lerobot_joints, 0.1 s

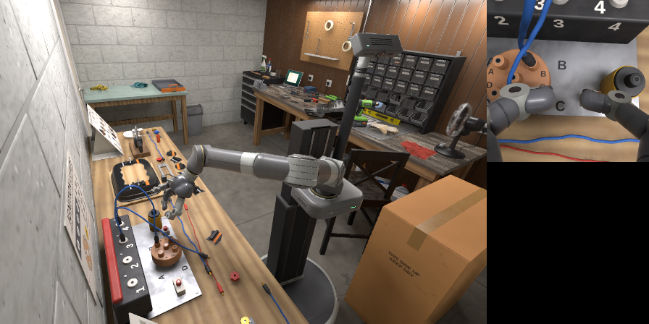R joints 53 64 -81 99 80 76 -8, -45 -706 171, 7 -59 -80, -99 -13 1, 23, tips 0 -24 158, 30 125 157, 0 22 160, -30 122 159. Torso joints 790. Base. Camera 789 -747 867, -79 36 -49, 38 92 5
{"j1.pos": 52.6, "j2.pos": 63.9, "j3.pos": -80.8, "j4.pos": 99.3, "j5.pos": 79.7, "j6.pos": 76.4, "j7.pos": -8.2, "grip.pos": 15, "thumb_x.pos": 0.0, "thumb_y.pos": -24.4, "thumb_z.pos": 158.0, "index_x.pos": 30.3, "index_y.pos": 124.5, "index_z.pos": 157.1, "middle_x.pos": 0.0, "middle_y.pos": 21.7, "middle_z.pos": 159.6, "ring_x.pos": -30.3, "ring_y.pos": 122.1, "ring_z.pos": 159.4, "t1.pos": 790.4, "forward.pos": 0.0, "left.pos": 0.0, "turn_left.pos": 0.0}

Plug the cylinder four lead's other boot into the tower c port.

{"j1.pos": 47.3, "j2.pos": 65.7, "j3.pos": -84.5, "j4.pos": 99.0, "j5.pos": 69.3, "j6.pos": 77.7, "j7.pos": 4.7, "grip.pos": 15, "thumb_x.pos": 0.0, "thumb_y.pos": -25.0, "thumb_z.pos": 157.8, "index_x.pos": 30.3, "index_y.pos": 124.3, "index_z.pos": 157.8, "middle_x.pos": 0.0, "middle_y.pos": 21.6, "middle_z.pos": 159.7, "ring_x.pos": -30.3, "ring_y.pos": 124.7, "ring_z.pos": 156.8, "t1.pos": 790.4, "forward.pos": 0.0, "left.pos": 0.0, "turn_left.pos": 0.0}
